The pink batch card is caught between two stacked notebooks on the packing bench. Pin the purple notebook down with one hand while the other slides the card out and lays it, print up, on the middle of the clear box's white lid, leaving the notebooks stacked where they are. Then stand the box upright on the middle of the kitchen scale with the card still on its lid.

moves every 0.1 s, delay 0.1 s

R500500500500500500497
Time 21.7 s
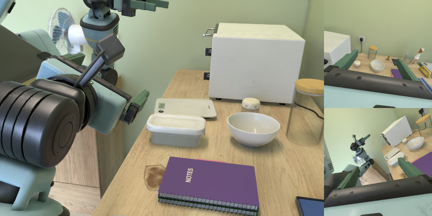C522 R481535370521507598587544478110e442596286 L502515491594512469468500405110e445583528

R501502500499501500500 L505504498499499501500
R504504501498501500493 L512510494498498503497
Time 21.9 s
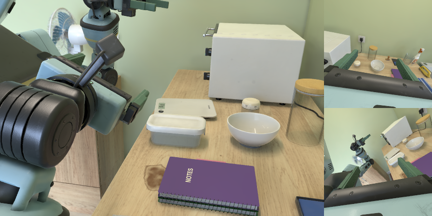C522 R482535370522508597587544477107e442596286 L503516490594512469469499405110e445583528

R506507502496502499500 L521518489497496505500
R508509502495503499492 L529525485496494506500
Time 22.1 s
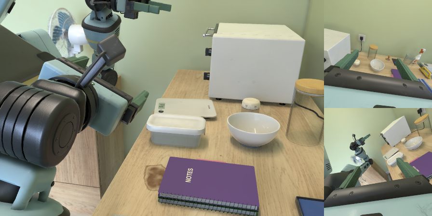C522 R483536371523510597587543475102e442595285 L507519488595515471472496404107e444583528

R510511502493504499500 L534530482495493507500
R512514503492504499492 L537533480495493509496
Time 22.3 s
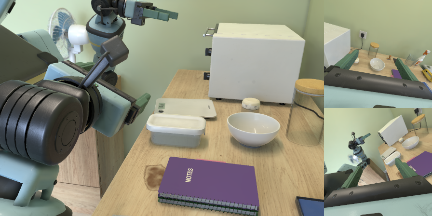C522 R484538371525513596587541472094e442595285 L512524485595518475476493403107e444583528

R513515504491504498500 L537534480494492510500
R514516504491505498500 L536535481493491510500e513488497
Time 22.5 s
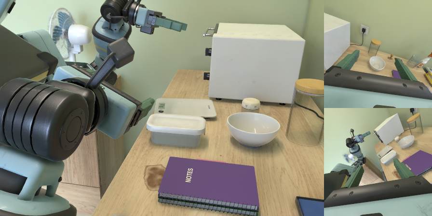C522 R488542372528521594586538466086e443592285 L522533479595526480484486402103e444579530

R514516503491506498492 L533535482493490511500e527498487
R515517503490505498500 L529533482493489512500e534503481
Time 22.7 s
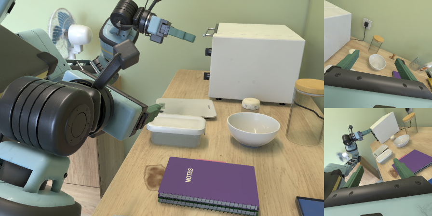C522 R491546373533526591585534459078e443591284 L530541475593533486492480402103e449579527

R515517503490505498491 L525532483492489513496
R515517504490506498500 L522531484492489513500
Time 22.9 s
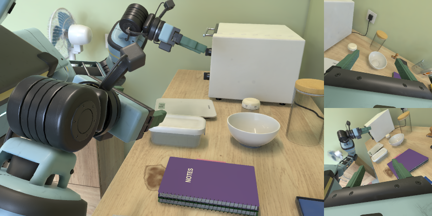C522 R493548373535531588584531455071e444590284 L534546472592539490500476403099e453579525

R515516504490506498492 L520530485492489513500
R514517503490505499500 L518529484492489513500
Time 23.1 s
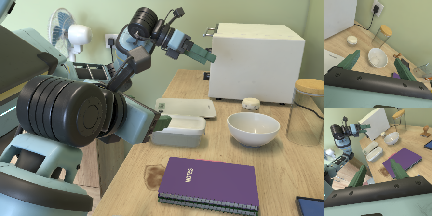C522 R497552374540537584582526450063e445589285 L538553469588547495511471405099e460581519

R514517503490505499492 L515527483492488513496e523497479
R515516503490505498500 L512525483492488513500e519488485
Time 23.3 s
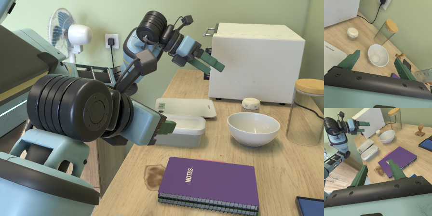C522 R501557375544544578580521444053e447586286 L543561464581558500525466409095e468582511

R514516503490506498491 L507521483492489513500e517485487
R514516503490506498500 L503519481492489514500e517485486
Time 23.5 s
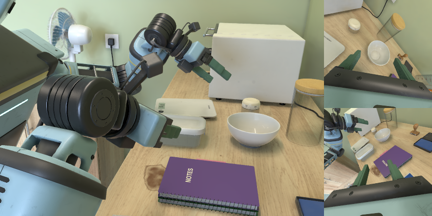C522 R504560375548550573578515439044e448585287 L545566460575566503536464414095e472579508

R515516503490505498492 L500516481492489513497e516485485
R515516503490505498500 L498515480492489513500e514484487
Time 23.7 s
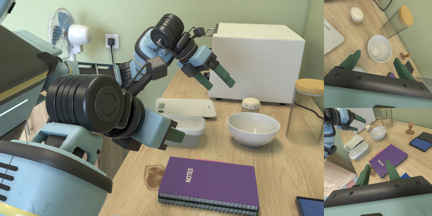C522 R507564376551554567576509435036e450583288 L545569456568574506546463419092e476575505

R514516503490505498492 L497514480492489514500e514483486
R514516503490506498500 L497512480492489514500e513484486
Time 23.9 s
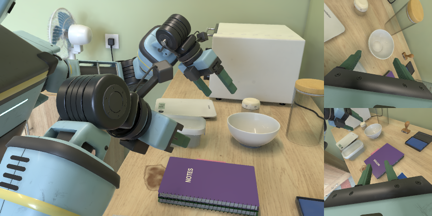C522 R510567376554558561573503432028e451582290 L544572451559581506557464426092e479572502

R515516502491506498491 L496512478492489513500e513484484
R514516502490505498500 L495511477492489513500e512484484
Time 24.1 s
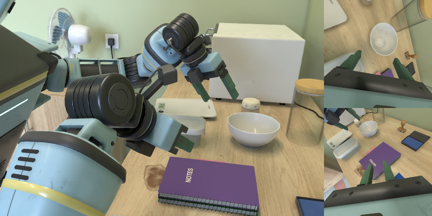C522 R513571377557562554570497429019e453581292 L543575446550586506566467433092e481568499

R514515502490505498492 L493509476492488513496e511484484
R514516502490506498500 L492508474492488513500e510484484
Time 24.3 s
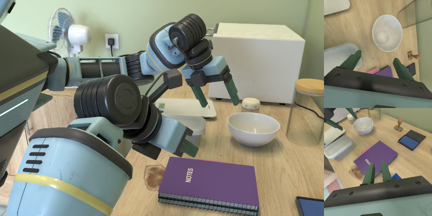C522 R516573377559564549568492427013e454581293 L542576443543590506573469439091e482567497

R514518503491505498495 L491506472492489513500e510483483
R514519503491505498500 L490505471491489513500e508483485
